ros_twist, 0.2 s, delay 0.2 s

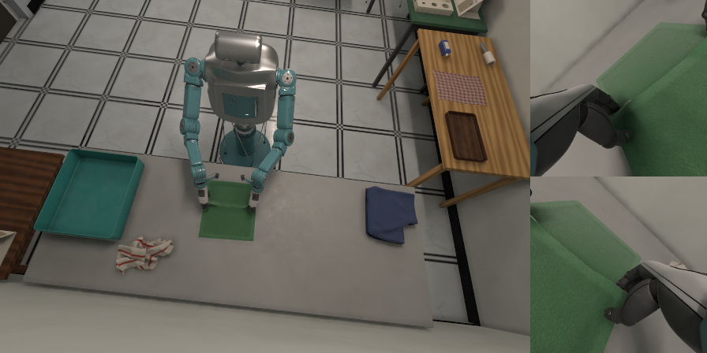R 666 -122 826, -12 7 -99, 99 4 -12, 31, tips 15 24 124, 21 70 125, 4 70 125. L 655 127 826, -12 -7 -99, -99 -2 12, 29, tips 15 -25 125, 21 -69 125, 4 -69 125. Base. Camera 1060 156 2195, -39 2 -92, -9 99 6

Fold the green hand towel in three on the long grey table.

right_twist: {linear: {x: 0.018, y: 0.000, z: 0.002}, angular: {x: 0.00, y: -0.15, z: 0.00}}
right_gripper: {position: 0.045}
right_thumb: {thumb_x: 0.005, thumb_y: -0.013, thumb_z: 0.000}
right_index: {index_x: 0.000, index_y: 0.018, index_z: 0.000}
right_middle: {middle_x: 0.000, middle_y: 0.013, middle_z: 0.000}
left_twist: {linear: {x: 0.012, y: 0.004, z: 0.003}, angular: {x: 0.00, y: -0.15, z: 0.00}}
left_gripper: {position: 0.043}
left_thumb: {thumb_x: 0.005, thumb_y: 0.008, thumb_z: 0.000}
left_index: {index_x: 0.000, index_y: -0.012, index_z: 0.000}
left_middle: {middle_x: 0.000, middle_y: -0.011, middle_z: 0.000}
cmd_vel: {linear: {x: 0.000, y: 0.000}, angular: {z: 0.00}}
